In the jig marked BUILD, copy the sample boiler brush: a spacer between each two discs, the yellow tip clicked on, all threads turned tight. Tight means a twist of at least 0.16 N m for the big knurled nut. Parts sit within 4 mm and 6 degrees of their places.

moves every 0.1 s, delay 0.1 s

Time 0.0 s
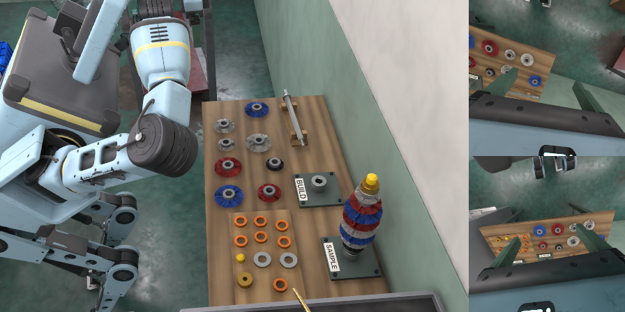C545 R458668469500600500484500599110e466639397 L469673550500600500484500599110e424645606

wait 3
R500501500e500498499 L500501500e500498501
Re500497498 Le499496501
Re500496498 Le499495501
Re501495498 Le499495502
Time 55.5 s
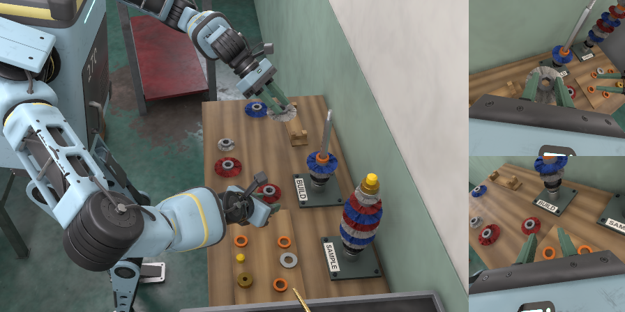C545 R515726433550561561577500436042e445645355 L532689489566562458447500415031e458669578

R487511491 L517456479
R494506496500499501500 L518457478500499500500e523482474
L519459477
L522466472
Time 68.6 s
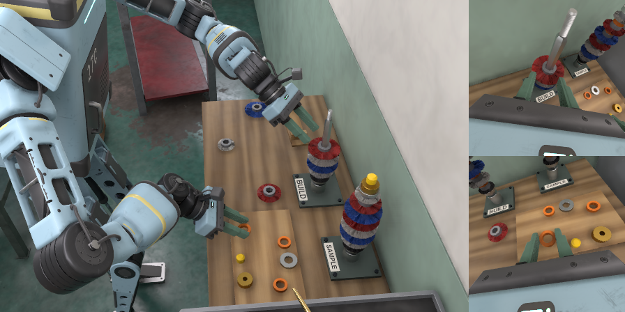C545 R505723420579561503503500400032e434658354 L543695470569561461450500413042e468664559

R526461521500489500500 L478514543500498500500
R527460522500489500500 L482519547500498500500
R527460524500489500500 L483522548500497501500
R527459524500488500500 L484522548500497500500e473508538
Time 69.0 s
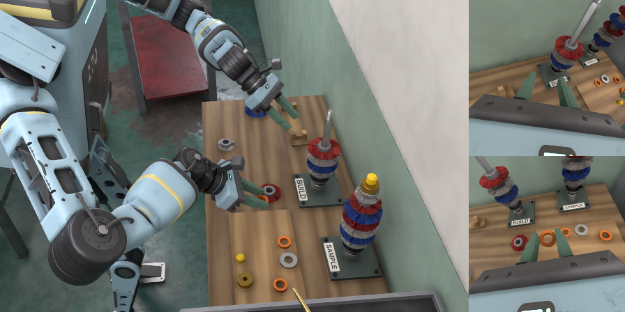C545 R517706429577562515520500402032e442650355 L534703489570562463453500412042e459668577

R527459522500488500500 L484521547500498500500e471506537
R527459522501489500500 L483522548500498500500
R526460523501489500500 L483522548500497500500
R526460523500489500500 L484522548500497500500
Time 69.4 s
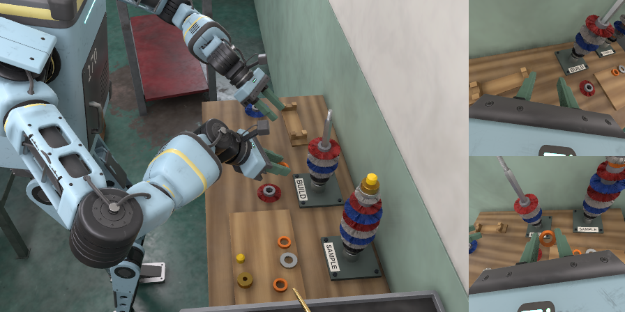C545 R528689439573562529536500407032e450641358 L527712510571561466457500410042e447669593

R527459522500489500500 L484521548500497500500
R527460522500489500500 L483521548500497500500
R528464524500489500500 L483522549500497500500
R530469526500489500500 L483521548500498500500
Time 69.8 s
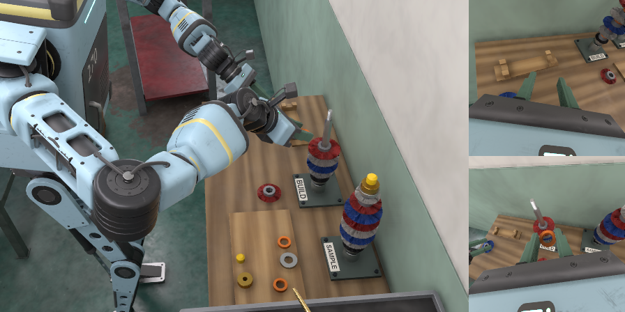C545 R540672449568562540551500414032e460631364 L519721531573561469460500408042e433667606

R531480526501490500500 L484520545500498500500
R528490524501491500500 L486518540500498500500
R521498517500494500500 L490514529501498500500
R513499510500497499500 L494508518
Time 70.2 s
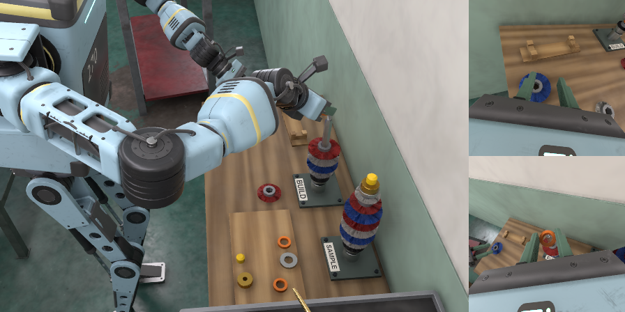C545 R552666459562562549562500422032e468626374 L513728548573561471463500407042e424663613

R506501504 L497503508500499500500
L499501503
hold
hold
hold
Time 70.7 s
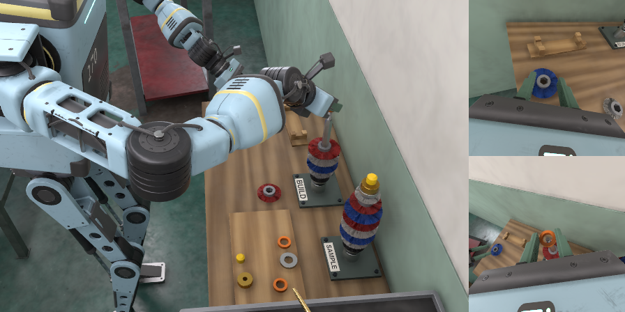C545 R553666460562561550563500422032e469626375 L513729550574561471464500407042e422663614

R501505502 L501501499
R502510504 L502502499
R502518504 L503505499
R501524502 L504507499
R500530500 L506509499
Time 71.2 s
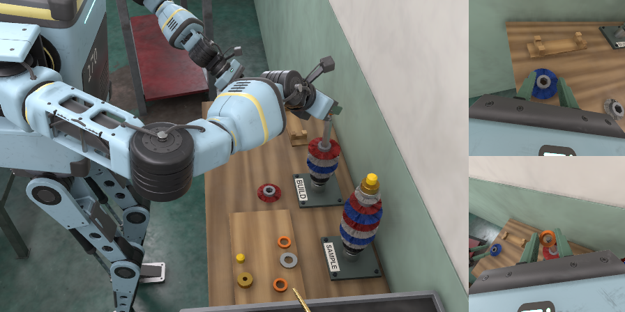C545 R554672462561561550563500422032e470630377 L514731550574561471464500407042e423664612

R500531500 L506509498
R500536500 L505509499
R500538500 L503509499
R500533500 L502508500
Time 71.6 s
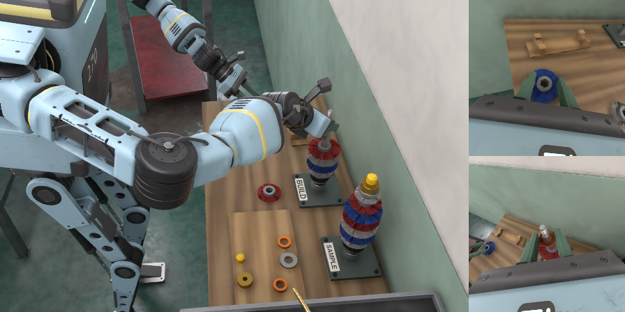C545 R554686462561561550563500422032e470638379 L516735549574561471464500407042e425667610

R499525500 L501507500
R499518500499500500500 L500505500
R500512500 L499504500
R500506500
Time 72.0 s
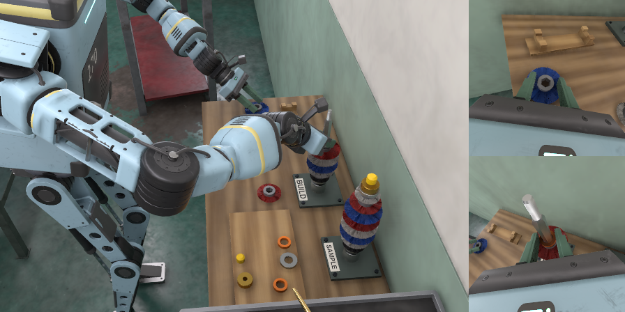C545 R554696462562561549563500422032e469642381 L516737549574561471464500407042e424668609

hold
hold
R500503499500500501510 L501500500500500500460
L501500500500500500460
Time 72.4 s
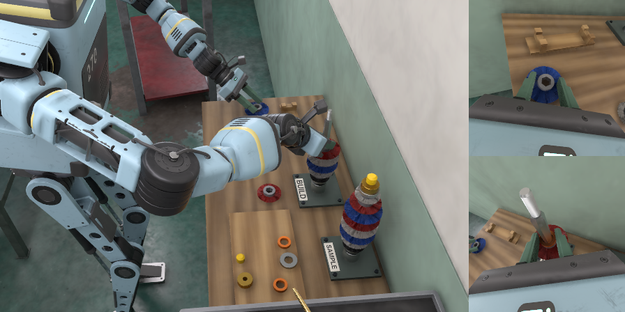C545 R554697462562561549563500422032e469642381 L516738549574561471464500407042e424668609

L501500500500500500464
hold
R499499499 L500498500
R495498496 L500492499
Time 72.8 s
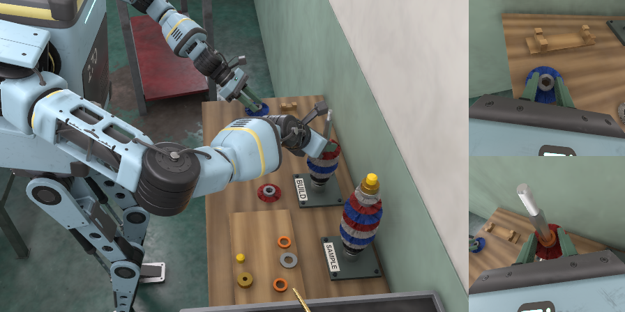C545 R554697462561562549563500422042e469642381 L517738549574561471464500407031e425668609

R489495491 L501485498
R480492483 L503473492500501500500
R473491475500501500500 L507464484
R474495470500503500500 L512460473500502500500
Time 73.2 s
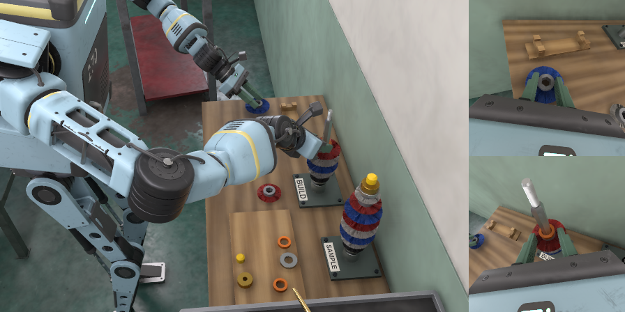C545 R547695456561562549563500422042e463641371 L518729547574561471463500407031e427663611

R478504468500505500500 L515462464e523497491
R482514464500509500500 L517463460500502501500e526500486
R485522459500512500500 L518463460500503500500
R485525455500514500500 L518462461
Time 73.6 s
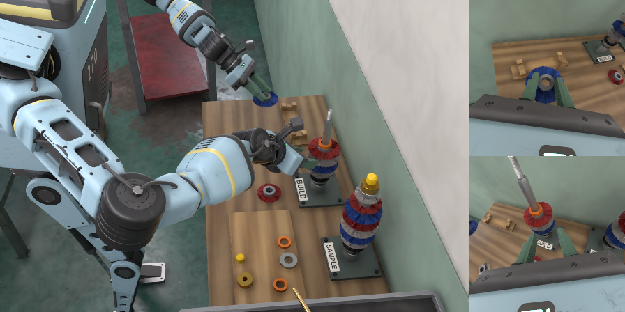C545 R538698441567562542554500416042e452645360 L524713532572562469461500408031e439662606

R484527454500514500500 L516463461500502500500
R484527453500514500500 L517462460500502500500
R485527453500515500500 L517463461500502500500
R485528452500515500500 L517463461500502500500
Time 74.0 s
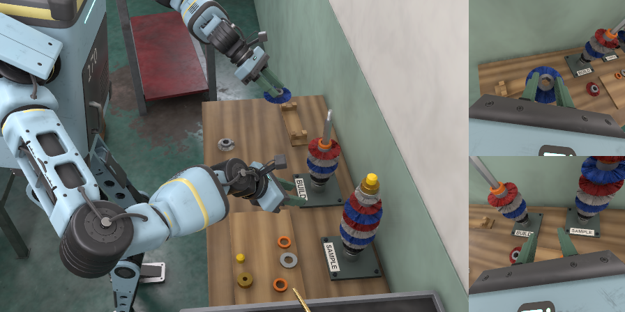C545 R532709421574562527535500406042e439651353 L531697515571562467458500409031e452660596

R484528452500515500500 L517462461500502500500
R483527453500514500500 L517463461500502500500
R483526454500514500500 L517463460500503500500
R485524459500513500500 L517463460
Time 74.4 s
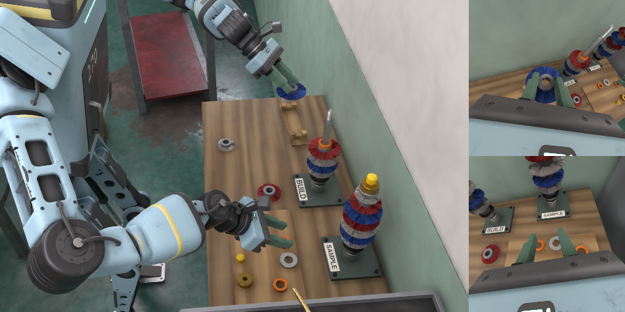C545 R525721401578561511514500401042e428654349 L538680498570562465455500411031e465654583

R488520466500511500500 L517464460499502500500
R492514476499508500500 L518469457499502500500
R495508485499505501500 L519476455500502500500
R498503493 L519486454500502500500
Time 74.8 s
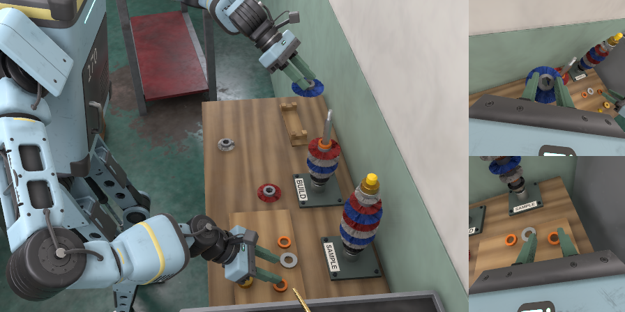C545 R520728388579561499499500400042e424655348 L546666479569562462452500412031e475646565

L519494457
L514499468500501499500
L508500480
R500500501 L504501491
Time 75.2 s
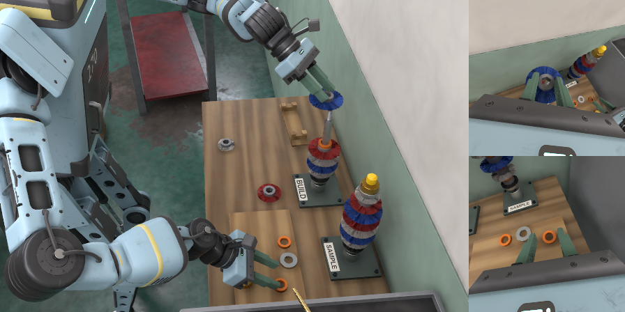C545 R520729387578562498498499400042e424655348 L553664463568562461450500413031e479643550

hold
hold
hold
R501501500 L501506498
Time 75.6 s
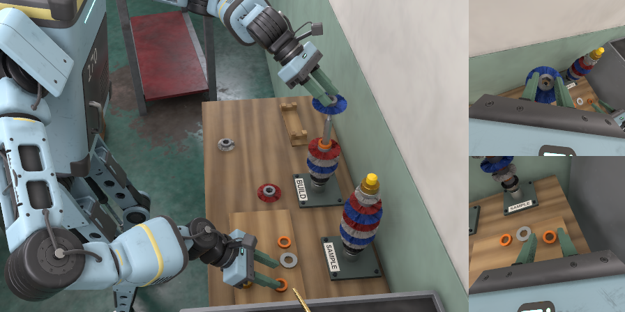C545 R520729387578562498498499400042e424655348 L554664462569561461450500413031e479643549

R502503500 L503513496
R505507499 L503523496
R507510499 L501530498
R507511500501500499500 L500537500
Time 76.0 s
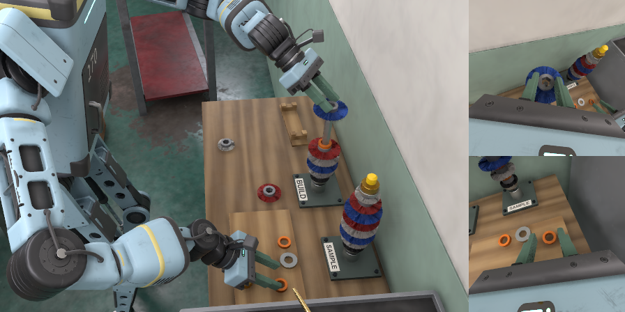C545 R521731387578562498498499400042e425657350 L555671460568561461450500413031e477647547

R506511500 L500539500
R504511499500500500500 L499537500
R502509500 L499532500
R501507500 L500524501
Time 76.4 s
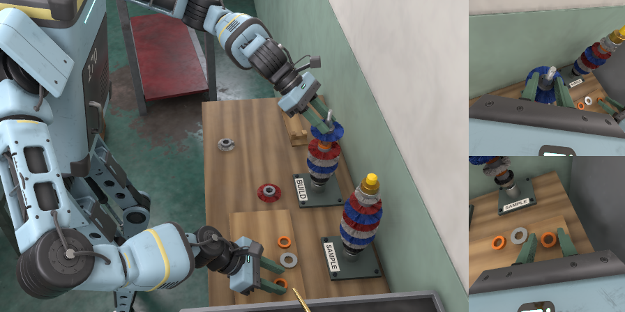C545 R524735387579562499498500400042e426660352 L555687460568561461450500413031e475654546

R500505500 L500516500
R500503500 L500508500
hold
hold
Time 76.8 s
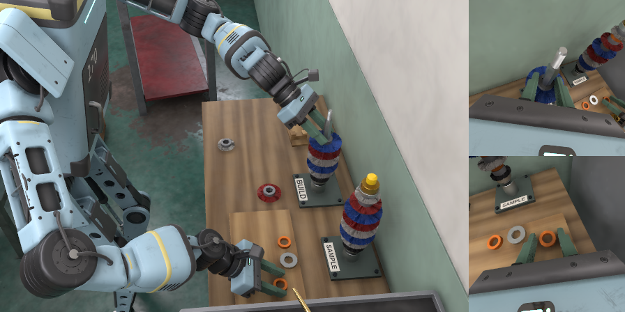C545 R524737387579561499498500400042e426661353 L555692460569561461450500413031e474656545

R500500500500500500460 L500501500500500501511
R500500500500500500460
R500500500500500500466 L500500500
hold
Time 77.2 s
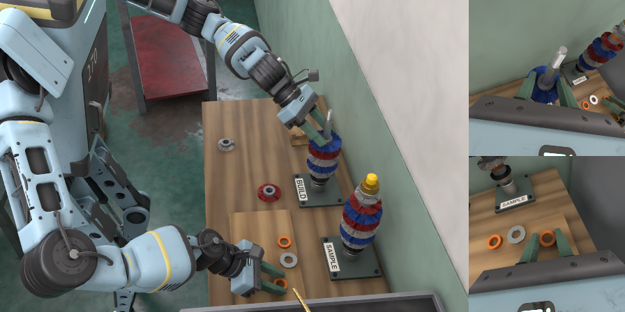C545 R524737387579561499498500400032e426661353 L555693460568562461450500413042e474656545

R500499500 L499499501
R500493500 L495498503
R501484501 L489495506
R503473507500498500500 L480492512e495508522
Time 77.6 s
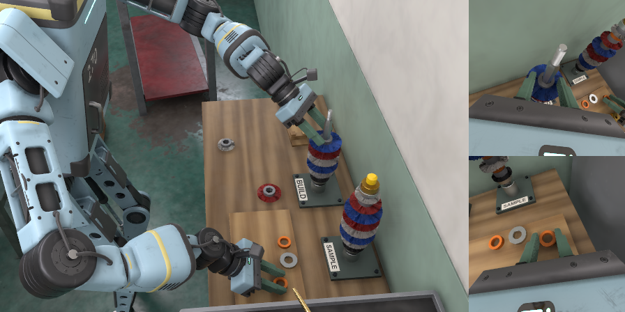C545 R524734387579562499498500400032e426660351 L552692462568562461450500413042e474656548

R506465514500496500500 L472491515500501500500
R510462524500493500500 L471498514500502500500
R514462532500491500500 L474506509500503499500
R516462537500489500500 L476522501500506500500
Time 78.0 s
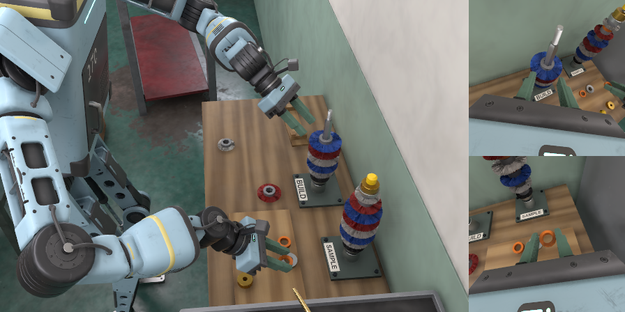C545 R528718396579562506508500400032e430653349 L540691467567561459448500415042e470660559

R516461539500489500500 L478533495500508500500
R516460539501489500500 L477541493500509500500
R516460539501489500500 L475544492500510500500
R516460538500489500500 L475546492500510500500
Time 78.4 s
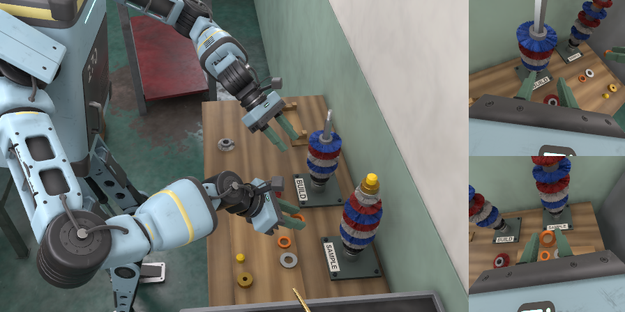C545 R534701413577561519524500403032e438647351 L530707465561561450437500422042e465668562

R516460538500489500500 L476546492500510500500
R516460538500489500500 L478541493500509500500
R515461538500489500500 L481534494500508500500
R515461538500489500500 L486524496500506500500
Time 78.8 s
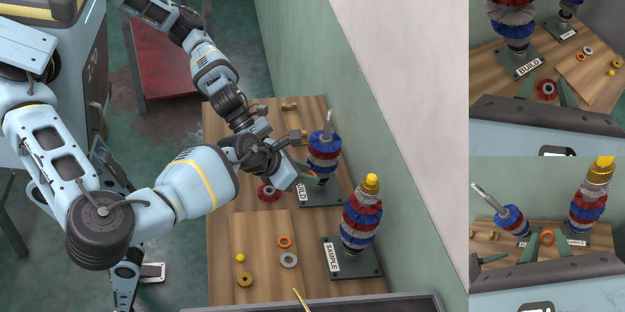C545 R541684429572562531540500408032e449641356 L521725462554562443427500431042e461674561

R515461539501489500500 L491515497500504500500
R516463541501489500500 L497507499
R516468542500489500500
R516478542500490500500 L500500500
